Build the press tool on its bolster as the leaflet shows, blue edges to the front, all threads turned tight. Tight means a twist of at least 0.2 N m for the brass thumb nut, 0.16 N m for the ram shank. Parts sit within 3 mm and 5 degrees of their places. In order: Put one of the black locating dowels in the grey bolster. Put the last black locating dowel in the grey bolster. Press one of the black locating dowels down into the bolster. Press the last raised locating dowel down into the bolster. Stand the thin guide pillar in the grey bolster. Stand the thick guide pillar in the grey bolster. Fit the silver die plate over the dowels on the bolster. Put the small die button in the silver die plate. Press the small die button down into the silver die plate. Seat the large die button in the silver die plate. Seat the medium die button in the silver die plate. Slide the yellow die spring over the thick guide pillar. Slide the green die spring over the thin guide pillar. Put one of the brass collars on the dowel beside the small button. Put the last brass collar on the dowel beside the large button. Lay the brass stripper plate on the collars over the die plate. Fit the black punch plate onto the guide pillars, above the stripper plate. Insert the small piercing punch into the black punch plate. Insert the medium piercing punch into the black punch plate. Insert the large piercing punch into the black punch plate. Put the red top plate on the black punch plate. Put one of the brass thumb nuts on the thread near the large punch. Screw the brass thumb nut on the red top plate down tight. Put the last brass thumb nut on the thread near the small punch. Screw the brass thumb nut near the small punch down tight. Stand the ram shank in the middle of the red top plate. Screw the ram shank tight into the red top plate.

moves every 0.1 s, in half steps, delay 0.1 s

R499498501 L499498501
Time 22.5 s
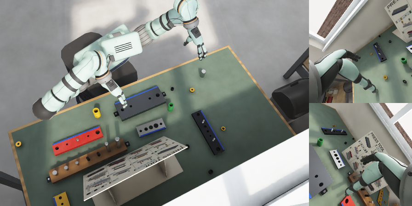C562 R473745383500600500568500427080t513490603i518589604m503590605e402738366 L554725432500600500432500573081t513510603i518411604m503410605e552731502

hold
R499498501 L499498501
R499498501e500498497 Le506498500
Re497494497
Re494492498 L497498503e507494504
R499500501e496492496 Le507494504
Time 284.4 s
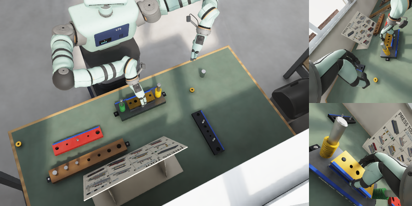C562 R497791406503600502545500410050t513507604i520570605m505570605e419728395 L557746442491600499519502598020t513483590i514439591m505463563e577726533

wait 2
R497498503t501524496i499488499m500489498
Rt500508500i500496500m500496500
Rt500499500i500501500m500501500
Rt500499500i500501500m500501500
Rt500498500i500501500m500501500
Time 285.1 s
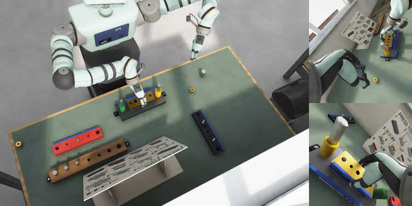C562 R497791406503600502544500410052t513506605i520571605m505571605e420728395 L557746442491600499519503598020t513483590i514439591m505463563e577726534

Rt500498500i500502500m500502500
Rt500494500i500505500m500505500
Rt500492500i500510500m500510500
R497496500t500494500i500507500m500507500
Rt500498500i500502500m500503500
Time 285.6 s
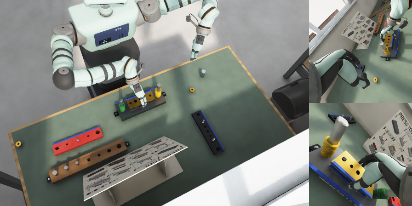C562 R497791406502600502545500411065t513500605i520578606m505577605e420728395 L557746442491600499519503598020t513483590i514439591m505463563e577726533

R497494500
R496486502
R497478503
R499468501
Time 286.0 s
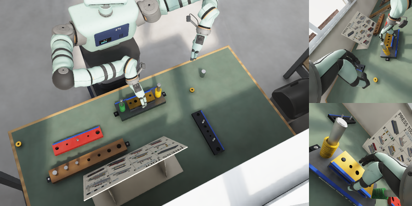C562 R497790406503600502545501410070t513498605i520580606m505581605e419727395 L557746442491600499519502598020t513483590i514439591m505463563e577726533

R497462500
R497468500
R497478500t500501500
R499486501
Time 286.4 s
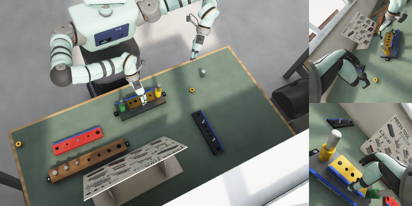C562 R497784406502600502545500411070t513498605i520580606m505581605e418723396 L557746442491600499519503598020t513483590i514439591m505463563e577726533

hold
R496498502
hold
hold
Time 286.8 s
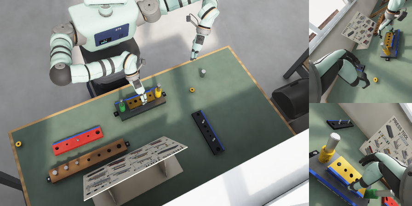C562 R497782406502600502545500411069t513499605i520580606m505581605e418722397 L557746442491600499519503598020t513483590i514439591m505463563e577726533

Lt501501503i500497504m500500503
Lt501508511i501488512m499496519
Lt502519513i502478512m499480535
Lt501523509i503477507m500454537
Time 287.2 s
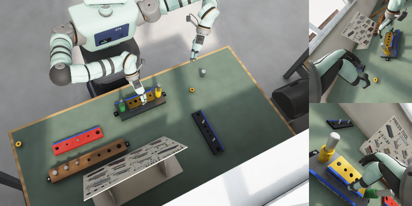C562 R497782406502600502545500410069t513499605i520580606m505581605e418722397 L557746442491600499519503598029t514488598i514430601m505463575e577726533

Lt499519503i505488502m501452523
Lt498510500i505494500
Lt498505499m501485500
hold
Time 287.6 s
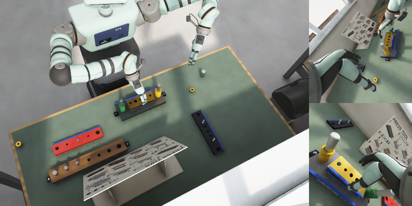C562 R497782406502600502545500410069t513499605i520580606m505581605e418722397 L557746442491600499519503598081t513510604i519411604m505414606e577726533

B501500500
B508500500
B520500500
B533500500
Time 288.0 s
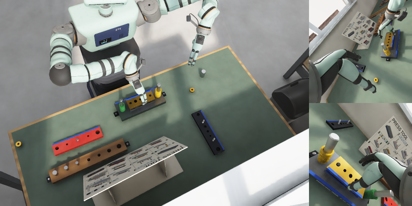C562 R497782405503600501545500411069t513499605i520580606m505581605e418722395 L557746441492600499519503598081t513511603i520412605m505410606e578726532

B543501500
B550501500
B551500500
B548500500
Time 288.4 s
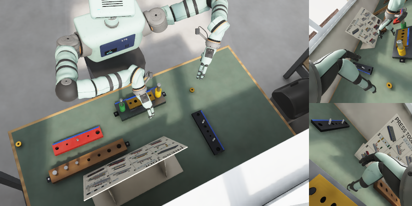C562 R507783386502600502545501410069t513499605i520580606m505581605e427723379 L567747421491600499519502598081t513511603i520412605m505410606e586727516

B540501500
B528501500
B514500500
hold
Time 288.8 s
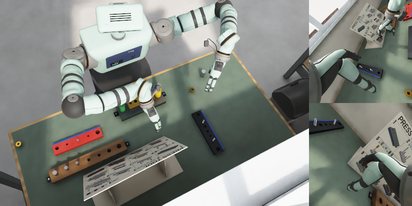C562 R514783372502600502545501411069t513499605i520580606m505581605e434722364 L574747407491600500519502598081t513511603i520412605m505410606e593726501

hold
hold
hold
hold
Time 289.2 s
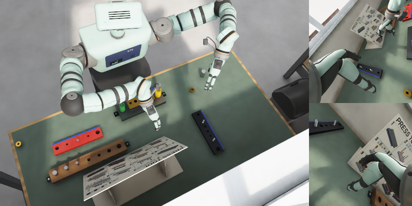C562 R513782373503600501545500410069t513499605i520580606m505581605e435722363 L573746409491600499519503598081t513511603i520412605m505410606e594726500

hold
hold
R496494504
hold
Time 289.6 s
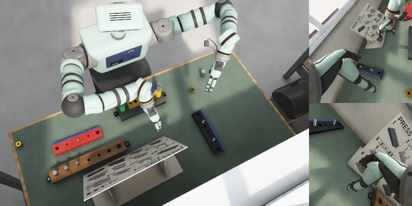C562 R514782372502600502545501410069t513499605i520580606m505581605e435722363 L574746408491600499519502598081t513511603i520412605m505410606e594726500

Lt500497501i500501501m500501500
L499506492500504500500t500493502i500505501m500505500
L502516480501512499500t500493501
L506532460500526497500i500504500m500504500
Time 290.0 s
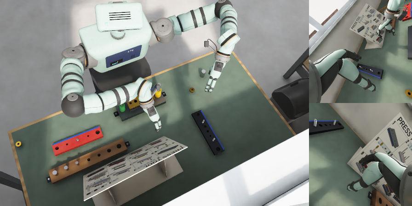C562 R514782372502600502545500410069t513499605i520580606m505581605e435722363 L574748407491600499522502598080t513507604i520416606m505413606e594727499

L510552437498540496500t500499500i500499500m500499500
L512564423498548496500t500495501i500502500m500502500
L513570418498550493500t499500500i500501500
L513572418498552493500t500497500i500501500m500501500
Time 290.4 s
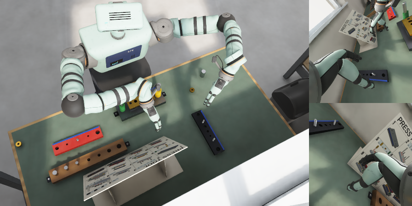C562 R514782372502600502545500410069t513499605i520580606m505581605e435722363 L577758395493600502547502588075t513503605i520417606m505415606e598734484

L513570418497552495500t500494500i500502500m500502500
L511566424496548496500t500502500i500499500
L509562433497544495500
L505558451495538493500
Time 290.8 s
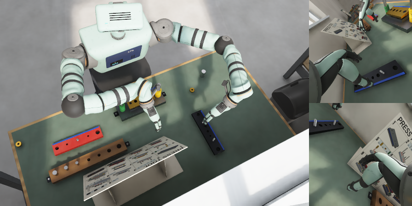C562 R514782372502600502545500410069t513499605i520580606m505581605e435722363 L581776375497600502580501560070t513501605i520418606m505418606e596746459

L503556473496532496500
L501546487497522497500
L498530496
L497516503
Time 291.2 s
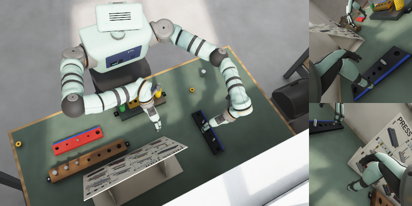C562 R514782372502600502545500411069t513499605i520580606m505581605e435722363 L582788368499600500591501542074t512504605i520417606m505418606e590753447

hold
hold
hold
hold
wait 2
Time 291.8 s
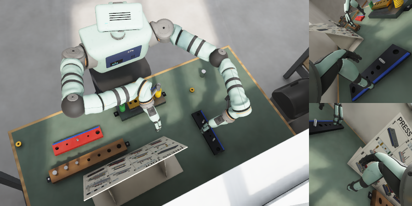C562 R514782372502600502545500410069t513499605i520580606m505581605e435722363 L582790369500600500591500542074t512504605i520417606m505418606e590754447

hold
hold
L496496502
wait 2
L496512502
L496530502
L496544502500502500500e495518493
L496548502
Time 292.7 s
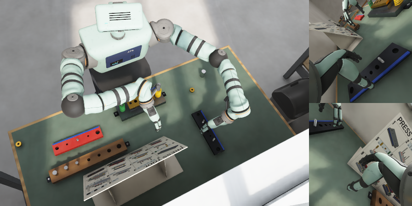C562 R514782372503600502545500411069t513499605i520580606m505581605e435722363 L582794369500600500591500542074t512504605i520417606m505418606e590756447

L497538503
L497524503
L497510503
hold
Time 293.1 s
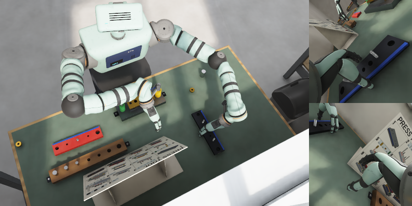C562 R514782372502600502545501410069t513499605i520580606m505581605e435722363 L581802369500600500591500542074t512504605i520417606m505418606e590760447

hold
L497496500
hold
hold
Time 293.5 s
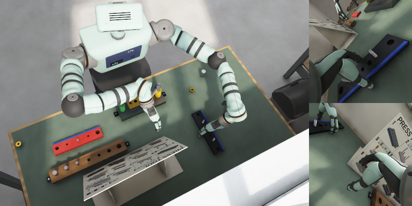C562 R514782372502600502545500410069t513499605i520580606m505581605e435722363 L581803369500600500591500542074t512504605i520417606m505418606e590760447

Lt500499500i500501500m500502500
Lt500496500i500504500m500504500
Lm500504500
Lt500497500i500503500m500504500
Lt500497500i500503500m500505500
Lt500497500i500503500m500505500
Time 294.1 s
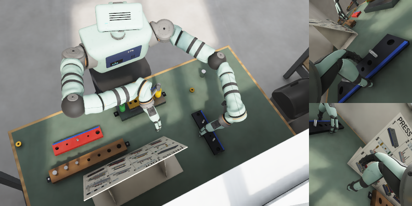C562 R514782372502600502545500411069t513499605i520580606m505581605e435722363 L581803369500600500591500542066t512500605i520421606m505422606e590760447

Li500503500m500505500
Lt500497500i500503500m500505500
Li500503500m500505500
Lt500497500i500503500m500505500
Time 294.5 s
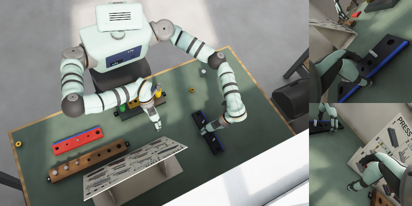C562 R514782372502600502545500410069t513499605i520580606m505581605e435722363 L581803369500600500591500542057t513496605i520426606m505429606e590760447

Lt500497500i500503500m500500499
Lt500502500i500503500
Li500503500
Li500499500
Lt501481499i500508499m500509499
Lt503461492i499518497m500518496
Lt505449482i498526495m499525492
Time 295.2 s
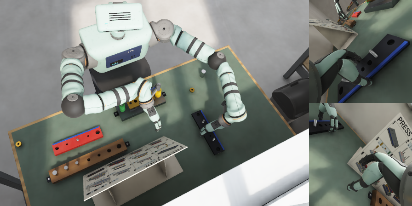C562 R514782372502600502545500410069t513499605i520580606m505581605e435722363 L581803369500600500591500542053t513495605i520429606m505429605e590760447

Li498525495
Lt505450480i498528493m499527491
hold
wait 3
L496478504
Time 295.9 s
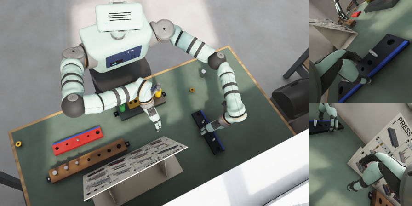C562 R514782372502600502545500410069t513499605i520580606m505581605e435722363 L582803369500600500591500542049t513492605i521431605m505431605e590760447

L492458509
L482444529499500499500
L471432554
L463440569
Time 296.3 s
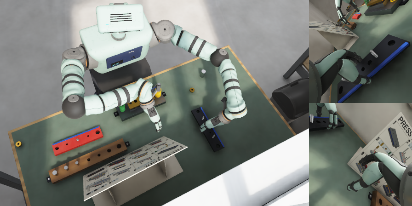C562 R514783372502600502545501411069t513499605i520580606m505581605e435722363 L580797373501600500591499542049t513492605i521431605m505431605e592758451

L462456570
L471474554
L481480534
L490484515
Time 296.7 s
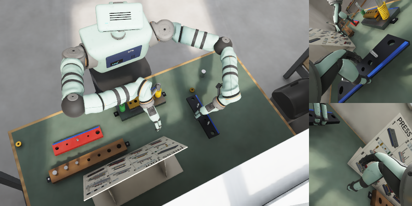C562 R514782372502600502545500410069t513499605i520580606m505581605e435722363 L573791386501600499591499542049t513492605i521431605m506431605e597754465

hold
hold
hold
hold
hold
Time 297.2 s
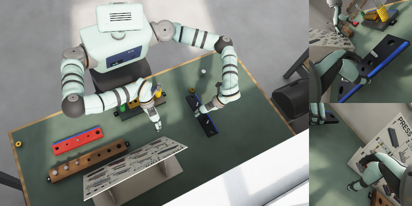C562 R514782372502600502545501410069t513499605i520580606m505581605e435722363 L573791387500600500591500542049t513492605i521431605m506431605e598753466

R496498502 L496490502
hold
R496498502e503502500 Le495490493
Re501498501 Le493484493
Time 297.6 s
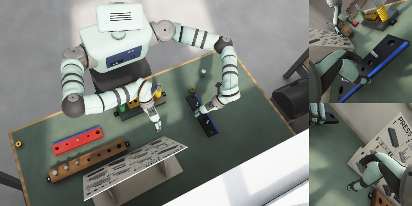C562 R514783372502600502545501411069t513499605i520580606m505581605e435722363 L573791387500600500591500542049t513492605i521431605m506431605e598753466

Re503496503 L495488503500500500500e491486492
R495500503e503498503 Le491488492
Re502496504 Le488484492
Re503494505 Le487482494
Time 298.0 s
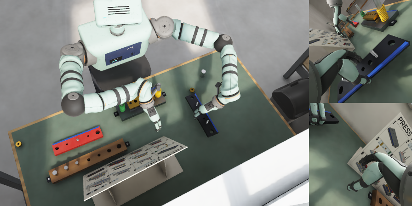C562 R514782372502600502545500410069t513499605i520580606m505581605e435720364 L573791387500600500591500542049t513492605i521431605m506431605e596750467

Re503494505 Le487480494
Re503494505 Le485482492
Re503492508 Le483480493
Re502490510 Le483476493
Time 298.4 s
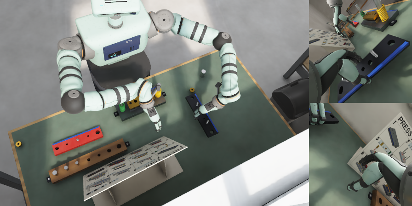C562 R514783372502600502545501410069t513499605i520580606m505581605e435717365 L573791387500600500591500542049t513492605i521431605m506431605e594746467

Re502490510 Le483476493
Re502492510 Le481478491
Re504490511 Le481476491
Re504490511 Le481476491
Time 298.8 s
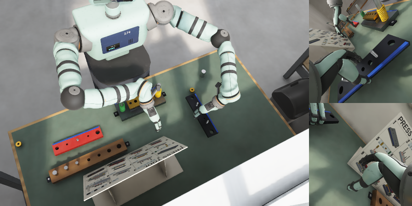C562 R514783372502600502545501410069t513499605i520580606m505581605e435714368 L573791387500600500591500541049t513492605i521431605m506431605e590741466

Re504490511 Le481478491
Re504490511 L496486502e482478490
Re502492510 Le482478490
R496494502e502492510 Le482478490
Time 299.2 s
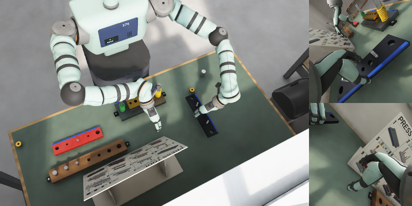C562 R514783372502600502545501410069t513499605i520580606m505581605e436711370 L573791387500600500591500541049t513492605i521431605m506431605e587737465

Re502492510 Le484480491
Re503494508 Le485484492
R496496504e503496505 L495486503e488486492
Re502496504 L496482502e491488492
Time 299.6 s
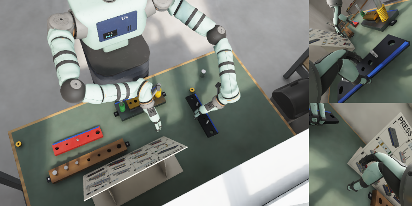C562 R514783372502600502545501410069t513499605i520580606m505581605e436709372 L573791387500600500591500542049t513492605i521431605m506431605e583733464

Le491496492
R496494502
hold
hold
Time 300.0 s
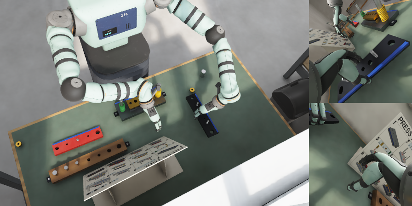C562 R514783372502600502545501411069t513499605i520580606m505581605e436708373 L573791387500600500591500542049t513492605i521431605m506431605e582732464

hold
hold
hold
B494495500
B482486500
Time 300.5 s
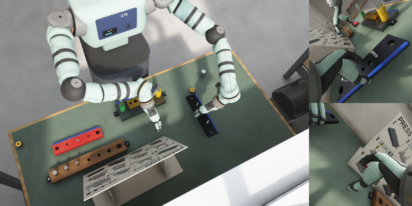C562 R514783372502600502545501410069t513499605i520580606m505581605e436708373 L573791387500600500591500542049t513493605i521431605m506431605e582732464

L489482506 B470477501
B462472501
B461470500
B465473500
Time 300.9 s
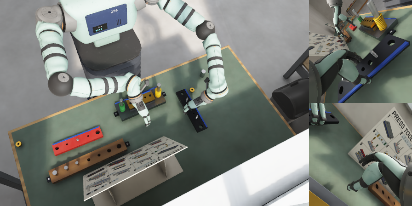C562 R498782380503600502545500411069t513499605i520580606m505581605e423707379 L557791395500600500591500542049t513493605i521431605m506431605e569732472

B475481500
B488491500
hold
hold
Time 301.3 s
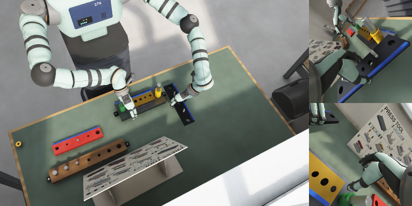C562 R487782386503600502545500411069t513499605i520580606m505581605e411708386 L545790400501600500591499542049t513492605i521431605m506431605e555733476

hold
hold
hold
Lt506450479i496527493
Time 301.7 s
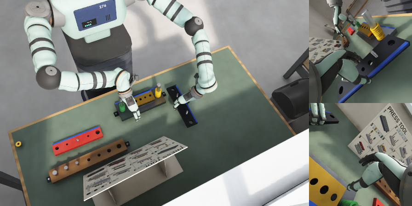C562 R490783385502600502545501411069t513499605i520580606m505581605e411707385 L549792399500600500591500542049t513493605i521431605m506431605e556732477

hold
hold
hold
R496476502 L497466503
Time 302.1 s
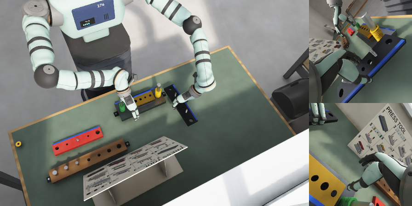C562 R489782385502600502545501411069t513499605i520580606m505581605e411708385 L547791400500600500591500542049t516492605i518430605m504431605e556732477

R487448502 L492438506
R470420495 L486406507t502450480
R454402483 L480382504
R430408470 L472368505
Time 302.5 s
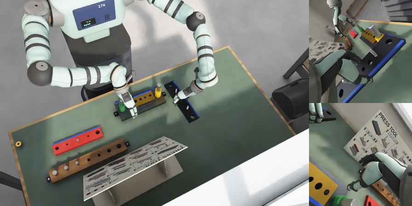C562 R486773384503600502545500411069t513499605i520580606m505581605e407701384 L547781400500600500591500542049t516492605i517430605m504431605e559727479

R414424461 L461372505500496500500t501450480i500528494
R411442459 L447394506500478500500
R420456464 L437420508501456501500e516456530
R440472477 L431448511501436501500e517458539
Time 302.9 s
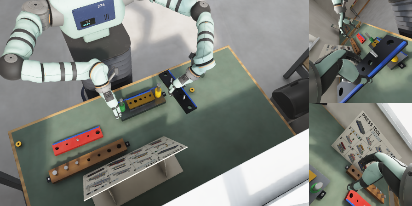C562 R468755375503600502545500411069t513499605i520580606m505581605e387690383 L537755401501600500585499552049t514492605i519431606m505431605e563716483

R464482487 L429470514500422500500t502450480m500527490e512458532
R483490495 L427490513500416500500e504464511
L426504512499416501500e496474489
L424510510499418501500e488486463
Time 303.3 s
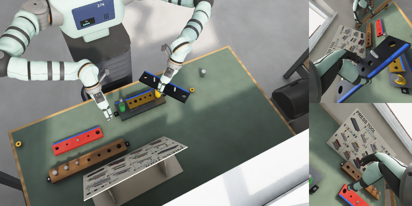C562 R461752372503600502545500411069t513499605i520580606m505581605e377687384 L522753403501600501541498591049t511492605i520431606m506431605e565707489

L425510509499418501500e479496442
L430506507497418500500e467496420
L431502509497422500500e454492406
L441506509500440500500t508450480i498526493e454494416
